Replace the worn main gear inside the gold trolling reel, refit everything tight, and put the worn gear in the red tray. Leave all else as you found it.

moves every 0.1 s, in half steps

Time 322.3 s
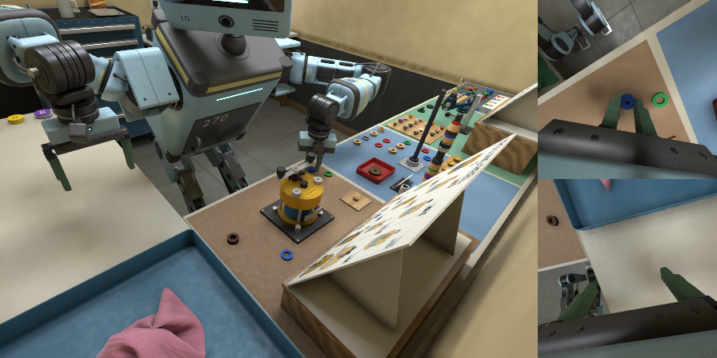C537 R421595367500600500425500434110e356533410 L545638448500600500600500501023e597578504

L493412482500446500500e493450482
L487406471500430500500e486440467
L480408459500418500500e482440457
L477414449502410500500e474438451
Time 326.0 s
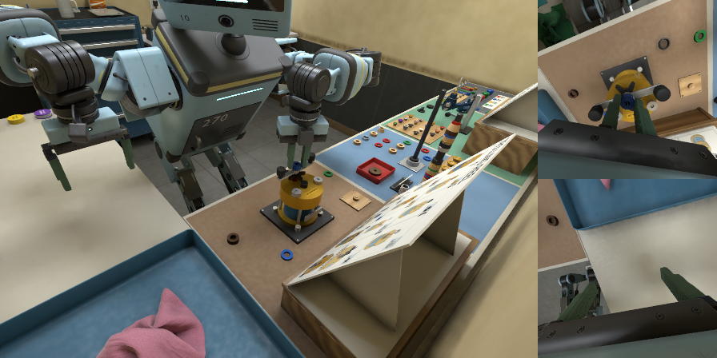C537 R421595367500600500425500434110e356533410 L525606403500600500600500506023e572560464

L498504502502608500500
L498504502500608500500
L498504502500608502500
L498504502502610502500
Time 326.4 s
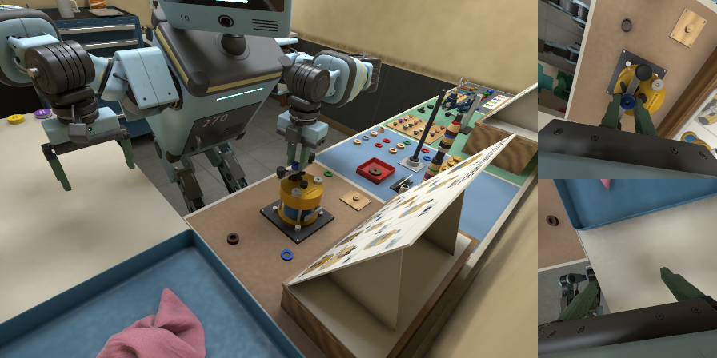C537 R421595367500600500425500434110e356533410 L525606403500600500579500439023e572563463

L500504502502610500500e500508498
L500504502500610502500
L500504502500610502500
L500504502502610500500
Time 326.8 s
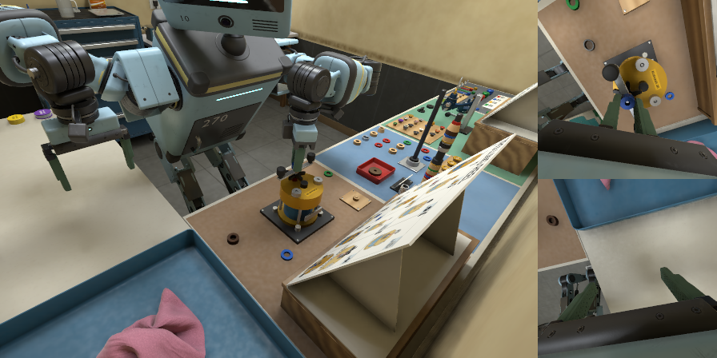C537 R421595367500600500425500434110e356534410 L525606403500600500497500400023e572565463

L500504502502608500500e500502500
L500504502500608500500e502484504
L500504502500608500500
L500504502502608500500
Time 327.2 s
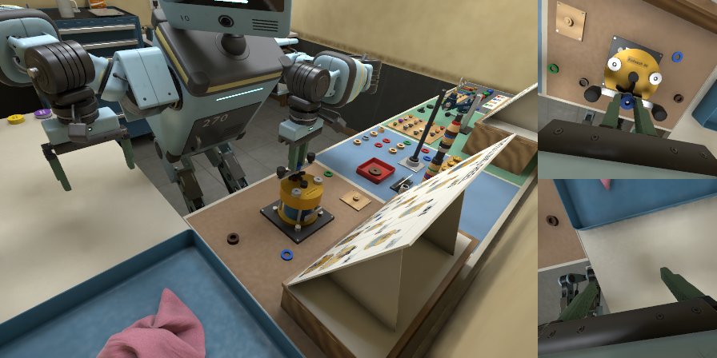C537 R421595367500600500425500434110e356533410 L525606403500600499425500434023e572564463

L500504502502608500500
L502504502502610502500e502508500
L502504502502610502500
L502504502500592500500
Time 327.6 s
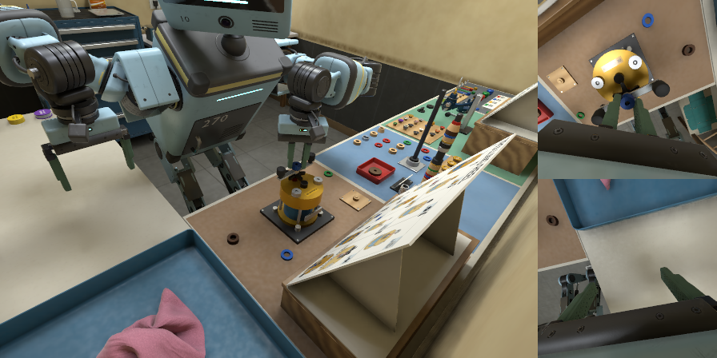C537 R421595367500600500425500434110e356534411 L525606403500600500400500510023e572566462

L500504502500550500500
hold
hold
L500500500500500500500
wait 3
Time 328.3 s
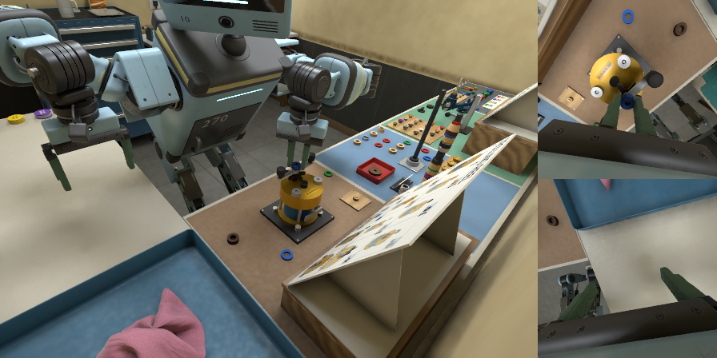C537 R421595367500600500425500434110e357534411 L525606403500600500405500531023e572567462

L500500500500500500511
L500502500500498500500
L500504502502490500500
L500502502502452500500
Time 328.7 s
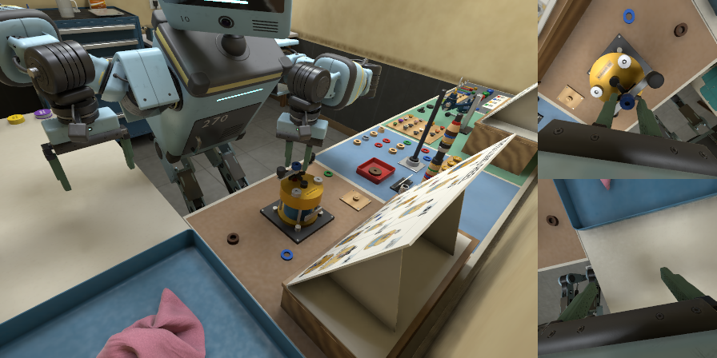C537 R421595367500600500425500434110e357534411 L525607403500600500404500528034e572567462

L500500500500412500500
L500500498500394498500
L500500500500390500500
L500498500500390500500
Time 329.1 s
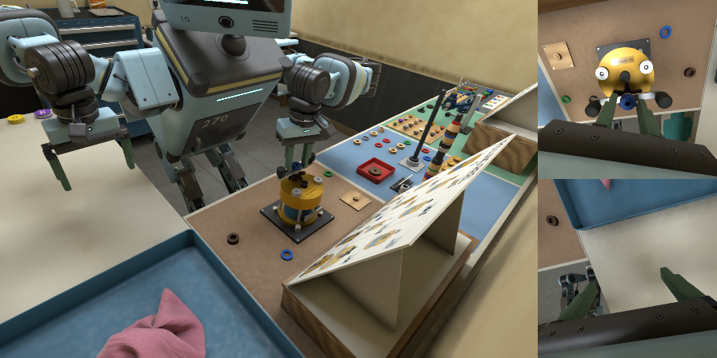C537 R421595367500600500425500434110e357534411 L525607403500600500410500456034e572566463

L500498500500390500500
L500500500500392500500e498484504
L500500500500390500500
L500500500500392498500
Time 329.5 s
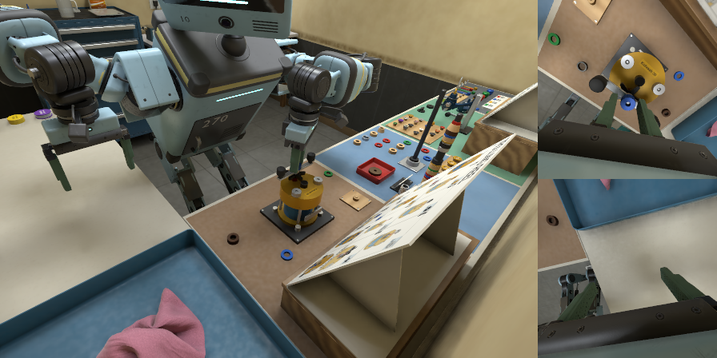C537 R421595367500600500425500434110e357534411 L525607403500600500473500404034e572563463

L500500500500392500500
L500500500500390500500
L500500500500390500500
L500500500500392500500e498480504
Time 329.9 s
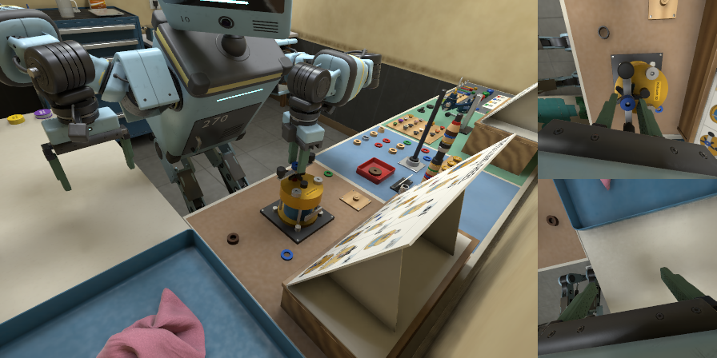C537 R421595367500600500425500434110e357534411 L525607403500600500553500415034e572561464

L500500500500392500500
L500500500500390498500
L500500500500390500500
L500500500500392500500
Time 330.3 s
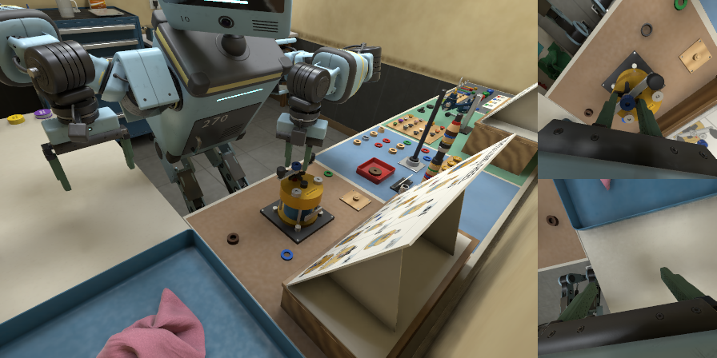C537 R421595367500600500425500434110e357534411 L525607403500600500596500472034e571557465

L500498500500392500500
L500498500500390500500
L500500500502390500500e494478504
L500500500500390500500
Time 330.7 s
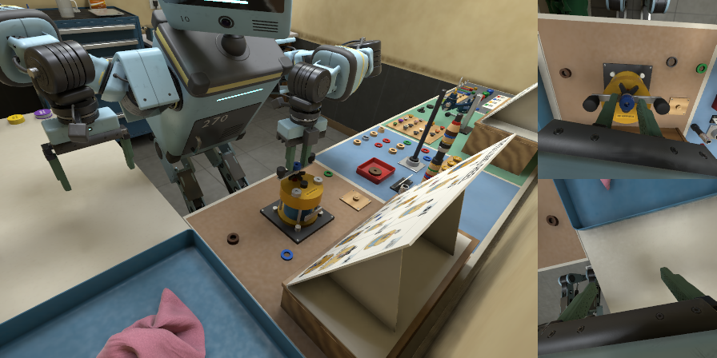C537 R421595367500600500425500434110e357534411 L525606403500600500580500561034e570553466

L500500500500390498500
L500500500502392498500
L498500500500392500500
L500500500500390500500e490472505
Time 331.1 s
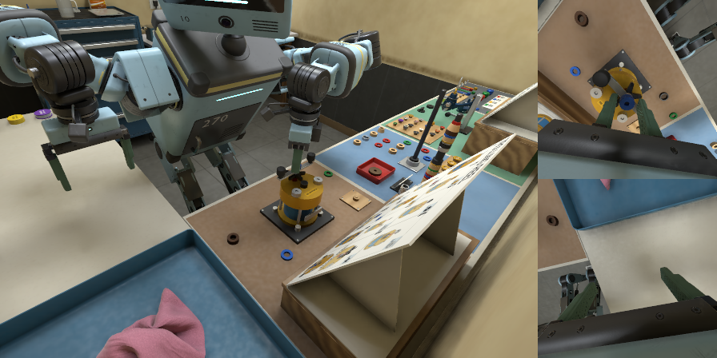C537 R421595367500600500425500434110e357534411 L525607403500600500508500600034e569548466

L500500500500398500480
L500498500500436500500
L500498500500476500500
L500498502500496500500
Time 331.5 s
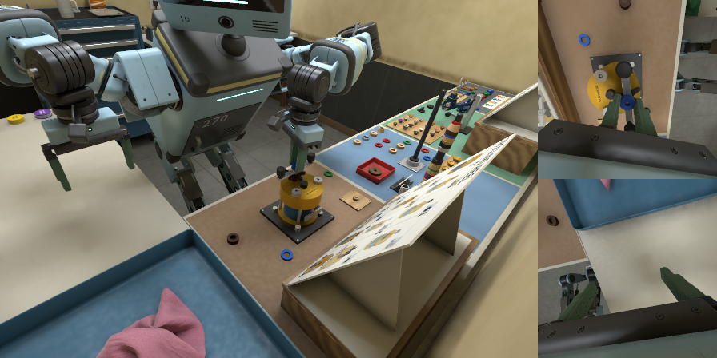C537 R421595367500600500425500434110e357534411 L525607403500600500459500591024e567544467

L500498502500510500500
L500500502500550500500
L500500502500590500500
L500500502500606500500
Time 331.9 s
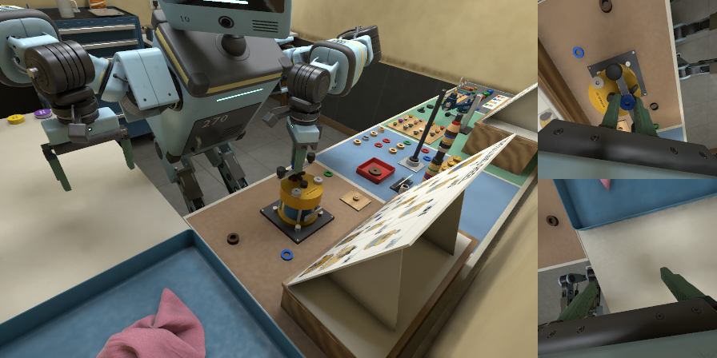C537 R421595367500600500425500434110e357534411 L525607403500600500493500600024e568547467

L500500502500612500500
L500500502500614500500
L500500502500612500500
L500500502500610500500e504516496
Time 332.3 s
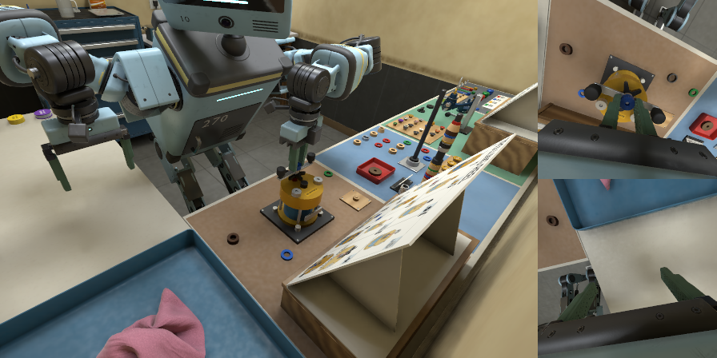C537 R421595367500600500425500434110e356534411 L525607403500600500569500572024e570552465

L500500502500612502500
L500500502502612502500
L500500502500610500500
L500500500500612500500
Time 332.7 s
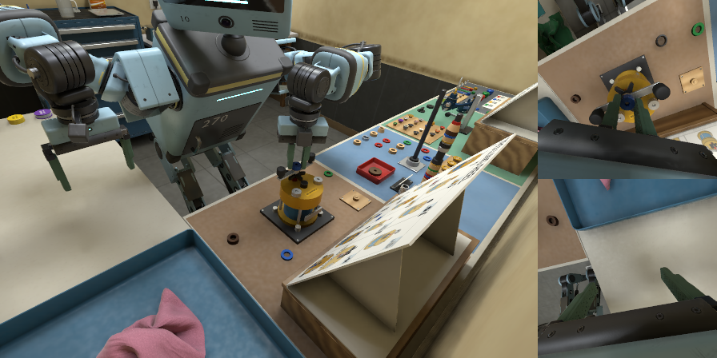C537 R421595367500600500425500434110e357534411 L525607403500600500600500496024e571556465

L500500502500610500500
L500500502500610502500e502510498
L500500502500610502500
L500500502500610500500
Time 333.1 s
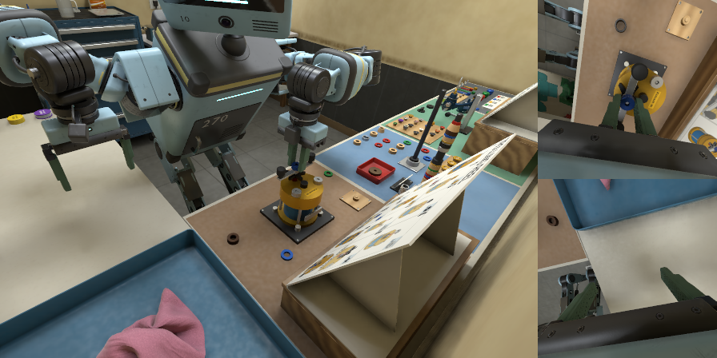C537 R421595367500600500425500434110e356534411 L525607403500600500564500423024e572559464

L500500502502610500500
L500500502502610500500
L500500502500610502500
L500500502500610502500
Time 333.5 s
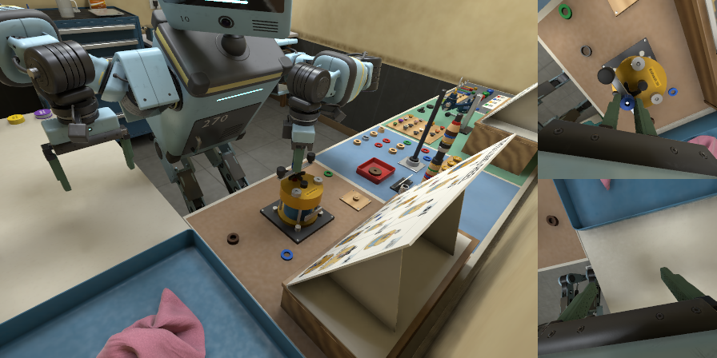C537 R421595367500600500425500434110e356534411 L525607403500600500486500401024e572563463

L500500502502610500500e500508498
L500500502500608500500
L500500502500608500500
L500500502500610500500
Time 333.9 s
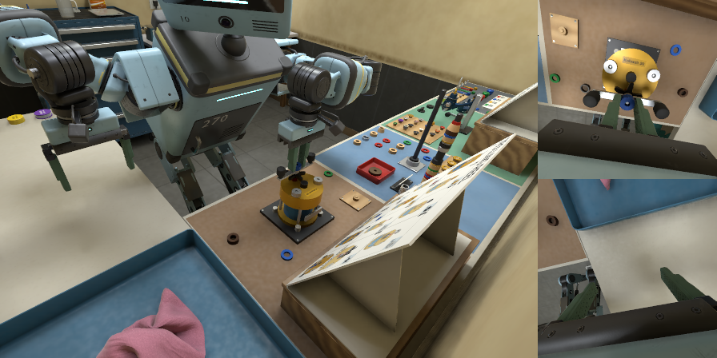C537 R421595367500600500425500434110e356534411 L525607403500600500417500444023e572566463

L500500502500610500500
L500500502500610500500
L500500502500602500500e500500500
L500500502500564500500
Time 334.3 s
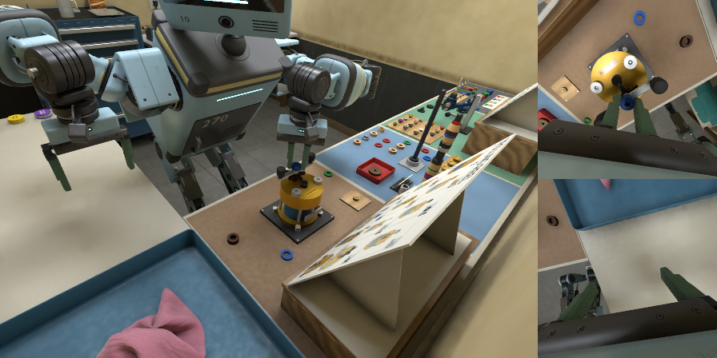C537 R421595367500600500425500434110e356534411 L525607403500600500402500522023e572567462

hold
hold
L500500502502500500500
hold
hold
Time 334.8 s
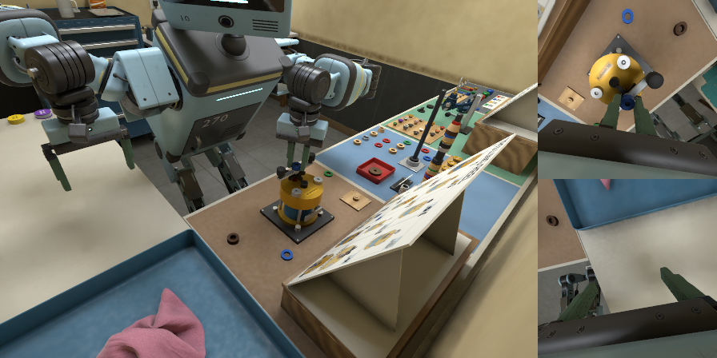C537 R421595367500600500425500434110e356533410 L525607403500600500405500532023e572567462

L500500502500498500510
L500500502500488500500
L500500502500450500500
L500500500500410500500
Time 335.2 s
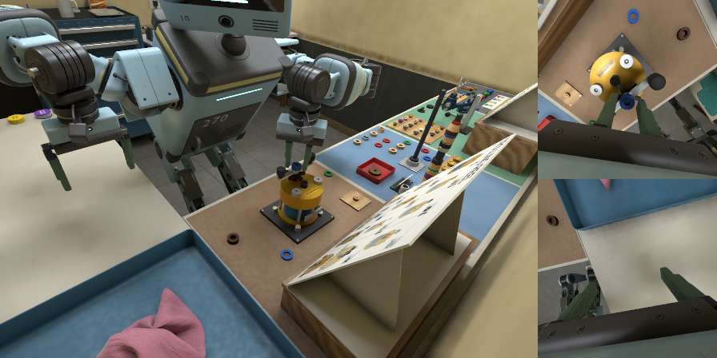C537 R421595367500600500425500434110e356533410 L525607403500600500401500516033e572567462

L500500500502394500500
L500500500502390500500
L500500500500390500500
L500500500500392500500
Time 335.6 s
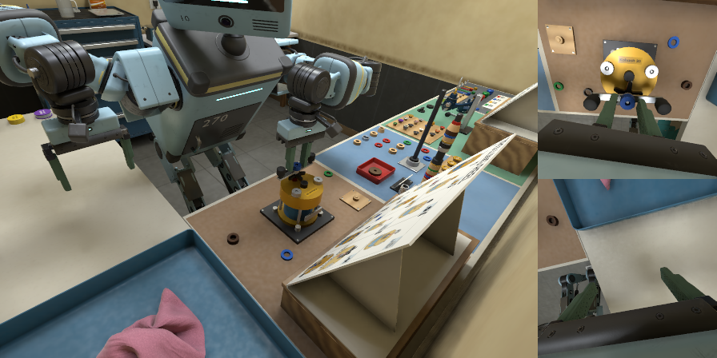C537 R421595367500600500425500434110e356533410 L525607403500600500422500438033e572565463

L500500500500392498500
L500500498500390498500
L500500500500392500500e500484504
L500500500500392500500
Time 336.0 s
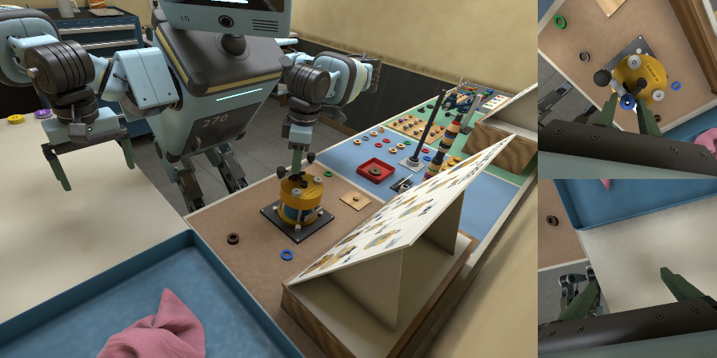C537 R421595367500600500425500434110e356533410 L525607403500600501493501400033e572563463

L500498500500390500500
L500500500500392500500
L500500500500392498500
L500500500500390498500
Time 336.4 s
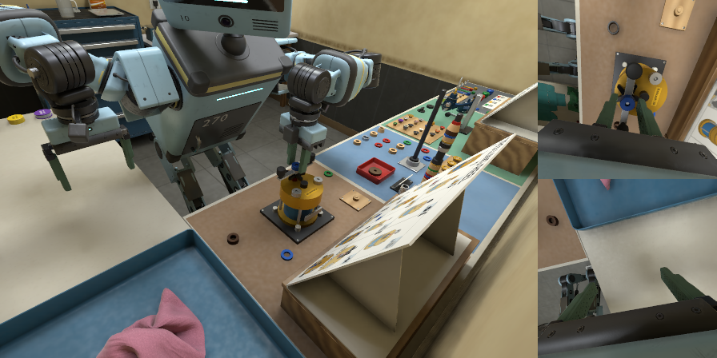C537 R421595367500600500425500434110e356533410 L525607403500600500569500428033e572560464

L500500500500390500500e500478508
L500500500500392500500
L500498500500392498500
L500500500500390498500
